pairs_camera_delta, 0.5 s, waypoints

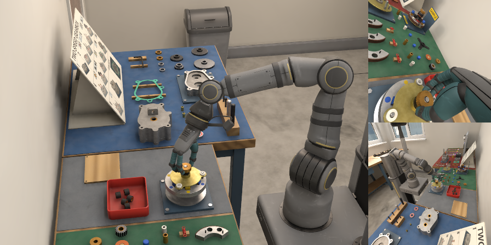R 4 120 1374, 2 82 57, -75 39 -53, 25, tips 12 20 104, 20 57 106, 5 58 105. Base. Camera 979, -1 -83 -56

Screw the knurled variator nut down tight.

position x=+0 y=+0 z=+0 rotation rx=+1.0 ry=+60.9 rz=+42.3 grip=-15 thumb thumb_x=+3 thumb_y=+15 thumb_z=-4 index index_x=-2 index_y=-9 index_z=-2 middle middle_x=+0 middle_y=-7 middle_z=-2 | base forward=+0 left=+0 turn_left=+0.0
